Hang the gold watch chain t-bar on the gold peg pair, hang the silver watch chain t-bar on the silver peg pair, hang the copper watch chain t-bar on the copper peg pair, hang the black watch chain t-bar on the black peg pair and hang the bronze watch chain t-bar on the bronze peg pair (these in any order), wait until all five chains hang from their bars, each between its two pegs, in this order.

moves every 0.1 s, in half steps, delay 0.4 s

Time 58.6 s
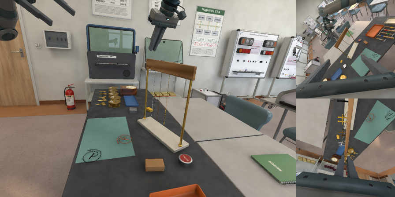C519 R503499441474585545414501449012e501460331 L409474420581559506475543414128e302486458

R426596401497528501500
R430604406497526501500
R432610410497526501500e504532426
R433612412497526501500
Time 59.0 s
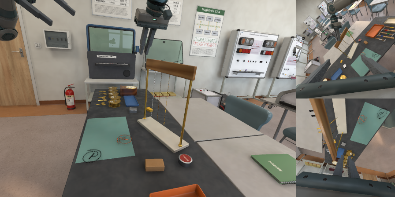C519 R493505425481586548408501462016e507462311 L409474420581559506475543414128e302486458

R433614412497528501500
R433612412497528501500
R433612412497528501500
R433614412497528501500
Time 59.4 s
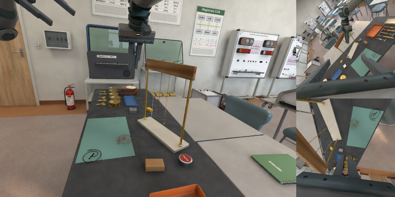C519 R483521411489586549403501476016e508467296 L409474420581559506475543414128e302486458

R433614412497528501500
R433614412497528501500
R435612413497528501500e493554489
R435612413497528501500
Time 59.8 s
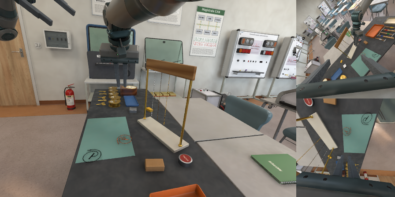C519 R473539398496587549400501491016e508473287 L409474420581559506475543414128e302486458

R437612414497528501500
R437614417497528501500
R442614422497526501500
R449616433497522501500
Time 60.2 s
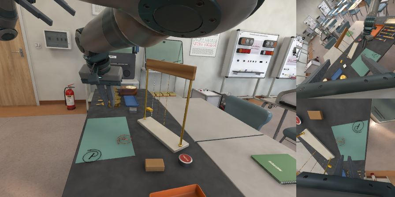C519 R464557385503588548400501506016e507481283 L409474420581559506475543414128e302486458

R458612445497518501500e481576509
R469608458500514500500e480568511
R479598472
R487580483500504500500
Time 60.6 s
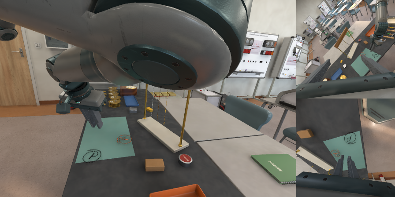C519 R455575372510589545402500520016e505492283 L409474420581559506475543414128e302486458

R492562490
R494540494
R497524498
R498510499
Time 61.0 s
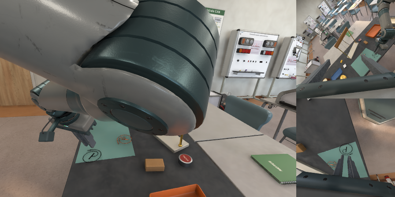C519 R450592366513589544404500527016e502503284 L409474420581559506475543414128e302486458

hold
R498500499
hold
hold
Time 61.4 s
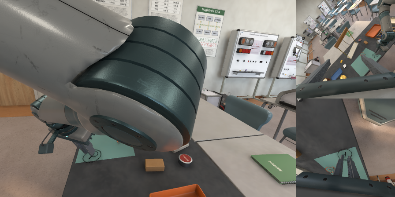C519 R450598365513589544404500528016e500507284 L409474420581559506475543414128e302486458

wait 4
R500500500500500500496
R500502500
R500506500500498500500
R500508500
R500508500500496500500
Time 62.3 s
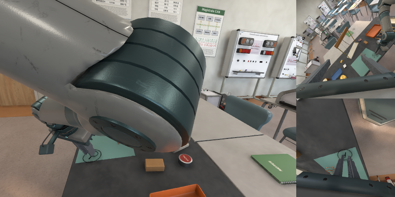C519 R450599366513589544404500528016e500507284 L409474420581559506475543414128e302486458

R500508500500496500500
R501508498500496500500
R501510498
R501512498
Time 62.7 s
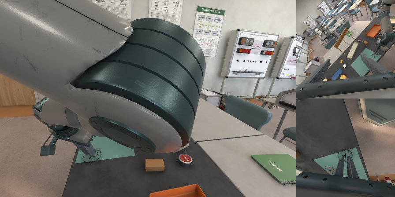C519 R450600366512589544404500527012e500508284 L409474420581559506475543414128e302486458

R500514500
R498512499
R497508501
R498498499
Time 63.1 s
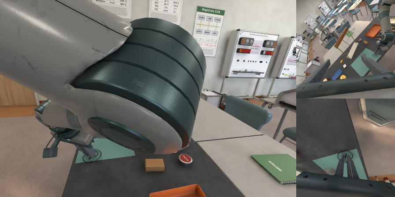C519 R450602366511589544403500525012e500508284 L409474420581559506475543414128e302486458

hold
hold
hold
hold
hold
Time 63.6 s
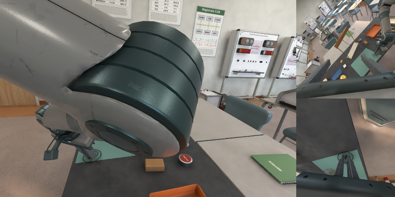C519 R451603366511589544403500525012e500508284 L409474420581559506475543414128e302486458

R498498499500500500488
hold
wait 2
R497496501
R497492501
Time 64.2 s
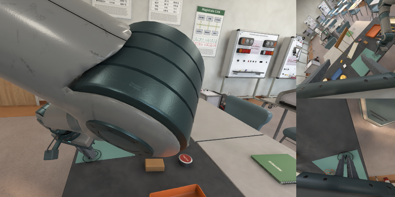C519 R451603366511589544403500525003e500508284 L409474420581559506475543414128e302486458

R497484501
R499474502501498498500
R501460503499498497500
R505448507499496497500
R508432514499494497500
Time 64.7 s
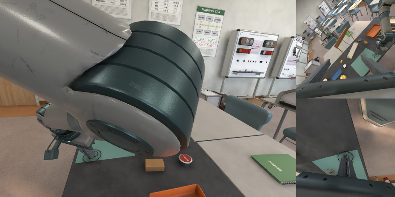C519 R451603366511589544403500525003e500508284 L409474420581559506475543414128e302486458

R509418519499492497500
R514404524499490497500
R518390529499488495500e519438511
R521378535499486495500e521428512
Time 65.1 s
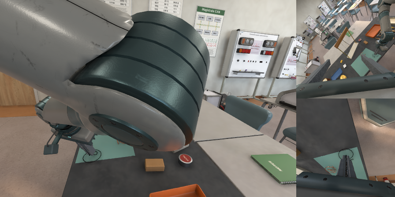C519 R451598366511589544403501524003e501506283 L409474420581559506475543414128e302486458

R523370539500484493500e520424514
R528364544500482493500
R530364543500482493500
R538366543498480492500
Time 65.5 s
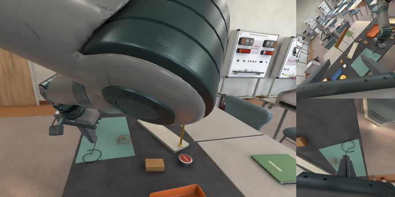C519 R453585370511589544402502519003e503499283 L409474420581559506475543414128e302486458

R545370538498480492500
R554378531501480491500
R563386523501480491500
R575396514501480491500
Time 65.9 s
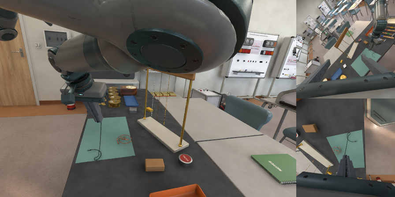C519 R458565376510589545401506510003e506487284 L409474420581559506475543414128e302486458

R585404506501480491500
R599412498501480491500
R607420491502480492500
R617430483502480492500
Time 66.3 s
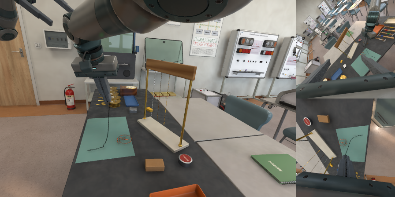C519 R466546382509589545401510500003e507477282 L409474420581559506475543414128e302486458

R625436476502480492500
R630440472503482490500
R634442469502482489500
R635444468502482489500
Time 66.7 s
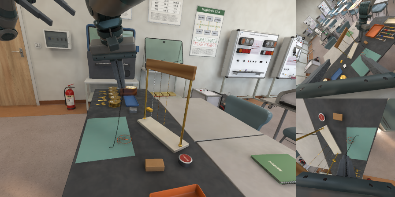C519 R480532382508588546402514489003e506470272 L409474420581559506475543414128e302486458

R635444468502480489500
R635446468502480492500
R634446469503480490500
R632450476503480490500e502488508 Le500504500
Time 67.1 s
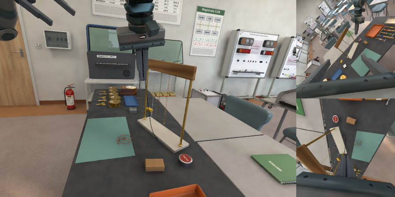C519 R500523378506587548404518479003e504468261 L409474420581559506475543414128e302486458

R632452484503480490500
R628458496503480490500
R625464508503480490500
R619472523503482490500
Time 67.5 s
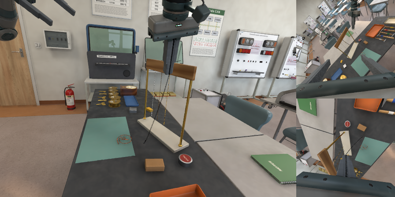C519 R521515373505587549408522469003e502467257 L409474420581559506475543414128e302486458

R611478537502482492500
R595488551502484492500
R577494563503484495500
R552504577502486497500
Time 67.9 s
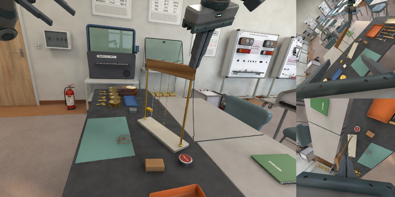C519 R541509372502586552413527460003e503465261 L409474420581559506475543414128e302486458

R530510587499488497500e512494623
R506516596498490499500e506496620
R485518600497492501500e504496616
R467520599495494504500e497500607
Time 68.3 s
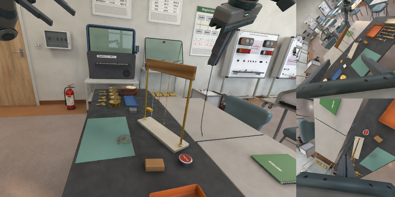C519 R557506378500585553418530452003e507464275 L409474420581559506475543414128e302486458

R452518595496496507500e496502597
R442520584496498507500e494506578
R438518575496500507500e494508566
R440514562496500507500e492504553
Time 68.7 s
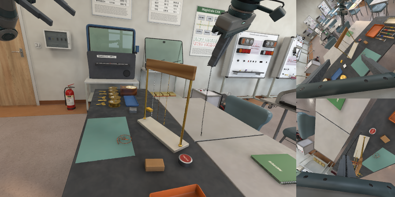C519 R561509392496585553421530446003e508464292 L409474420581559506475543414128e302486458

R445510554
R454508543497500505500
R462506533
R473504522
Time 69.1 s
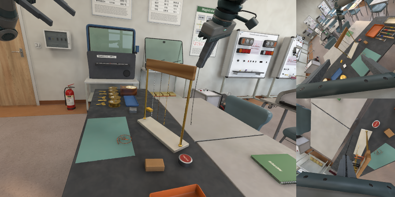C519 R554512406492586550421525444003e508464304 L409474420581559506475543414128e302486458

R481502512499500502500
hold
hold
hold
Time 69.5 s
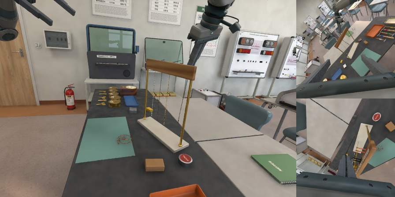C519 R547514414490587549420522444003e507464310 L409474420581559506475543414128e303486458

R496496500
hold
hold
R496494500
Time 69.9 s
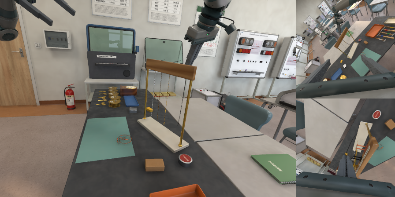C519 R545515416489587548420521444003e507465311 L409474420581559506475543414128e303486458

hold
hold
R494496499
hold
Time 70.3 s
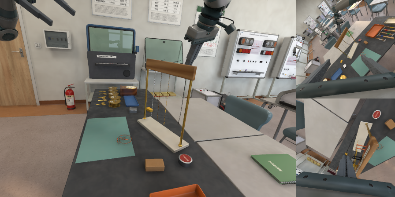C519 R545515416489587548420521444003e507465311 L409474420581559506475543414128e303486458

hold
hold
hold
hold
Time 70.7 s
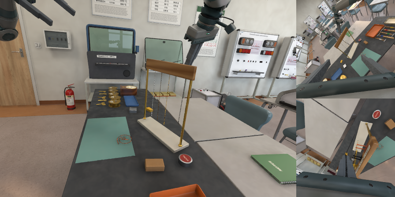C519 R545514416489587548420521444003e507464311 L409474420581559506475543414128e303486458

hold
hold
hold
hold
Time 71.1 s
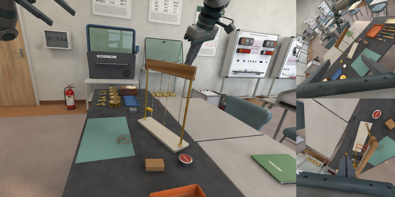C519 R545514416489587548420521444003e507464311 L409474420581559506475543414128e303486458

hold
hold
hold
hold
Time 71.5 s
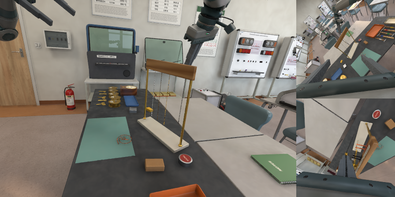C519 R545514416489587548420521444003e507464311 L409474420581559506475543414128e303486458

R495498497497500501500
R490498494495500504500
R484498491493500508500
R479500485491500511500
R472502481489500515500
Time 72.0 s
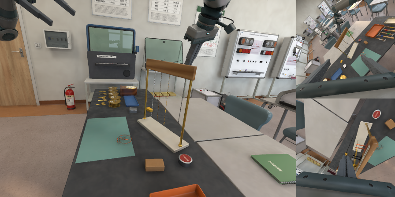C519 R545514416489587548420521444003e507464311 L409474420581559506475543414128e303486458

R468502479488500516500
R465504477487500518500
R466504478488500516500
R472506481489500515500
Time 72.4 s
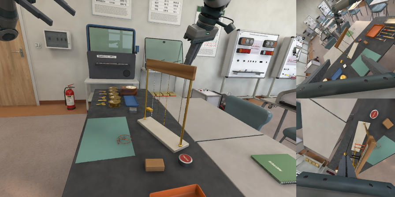C519 R543515415486588546419517443003e507464312 L409474420581559506475543414128e303486458

R477506484491500511500
R484506488
hold
R493502496499500502500
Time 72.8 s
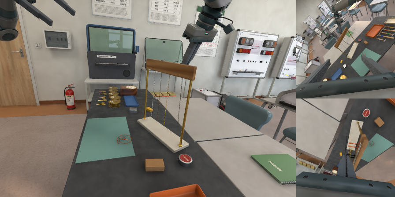C519 R539516412479589540418506443003e506464313 L409474420581559506475543414128e303486458

hold
hold
hold
hold
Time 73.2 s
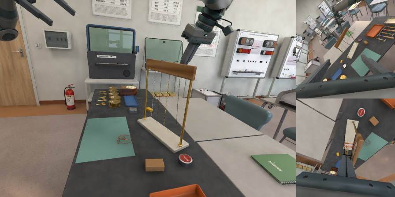C519 R537517410474589537418500443003e506465314 L409474420581559506475543414128e303486458

hold
hold
R496498495
hold
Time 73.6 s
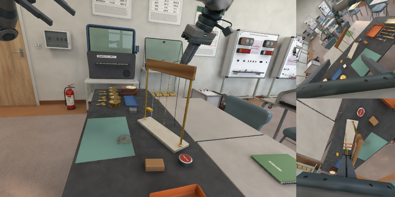C519 R537517410474589537418500443003e506465314 L409474420581559506475543414128e303486458

hold
hold
hold
hold
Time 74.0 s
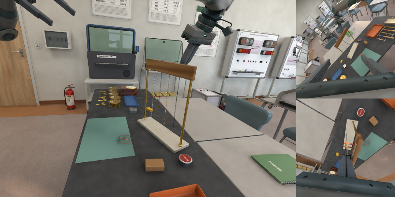C519 R537517410474589537418500443003e506465314 L409474420581559506475543414128e303486458

hold
hold
hold
R496496500500500500514
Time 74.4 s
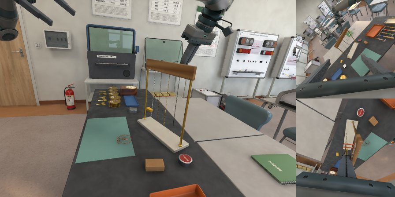C519 R537517409474589537418500443003e506465314 L409474420581559506475543414128e303486458

R496496500500500500507
hold
hold
hold
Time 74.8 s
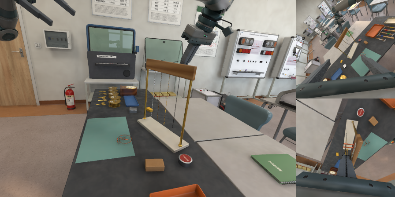C519 R537517409474589537418500443003e506465314 L409474420581559506475543414128e303486458

R497494498
R497490498
R497478498
R497464498
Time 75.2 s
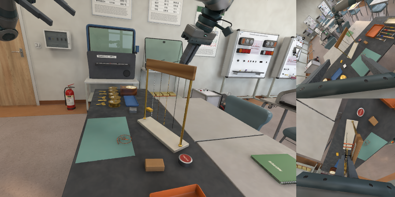C519 R536517410474589537418499443009e506465314 L409474420581559506475543414128e303486458

R494444499
R490426497499498497500e497460517
R478416494498496496500
R465416489494492494500
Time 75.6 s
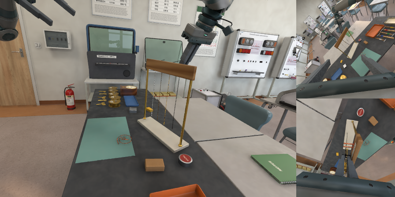C519 R536517409474589537418499443009e506465314 L409474420581559506475543414128e303486458

R442432480489488491500
R421454472484482488509
R402488466478478482500
R390520461475474479514
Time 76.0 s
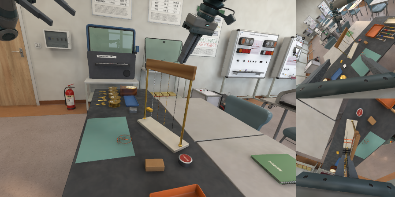C519 R536507409474589536418500442009e506460314 L409474420581559506475543414128e302486458

R389552460475470476500
R398578461474468473500e501508498
R411602466474466473500e499516509
R426618473475466471500e498520524
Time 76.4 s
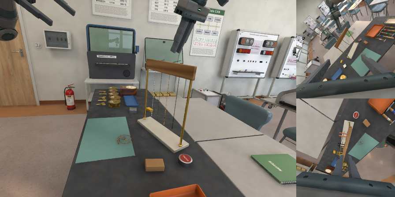C519 R526499406477593528423500436018e506455311 L409474420581559506475543414128e302486458

R438630480476466470500
R445638484477466468500
R451640485480466467500
R451642488481466468500
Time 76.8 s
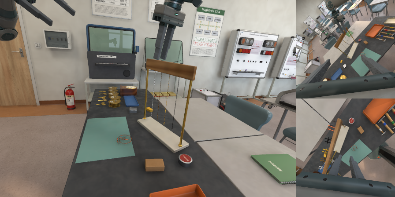C519 R510509400487598512434501425032e507456309 L409474420581559506475543414128e302486458

R452640491482466467500e488546560
R454640492483466465500e483546569
R450638494486466464500
R446638496489466463500
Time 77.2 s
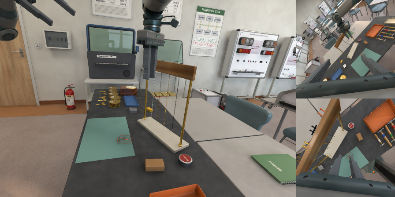C519 R502530398503600499449500414032e506461313 L409474420581559506475543414128e303486458

R445638498491468464500
R445638498492468465500
R452636500495472469500
R456632500496476475500
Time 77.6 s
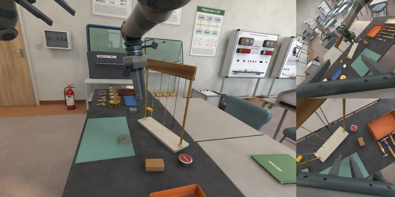C519 R495552397522597492465500406032e504468323 L409474420581559506475543414128e303486458

R468622500499484481500e461576554
R478612499498488487500
R487592499
R492572498
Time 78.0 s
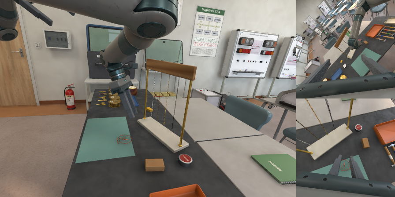C519 R488574397541591492481500402032e499480334 L409474420581559506475543414128e303486458

R494546499501498498500
R497528498
hold
hold
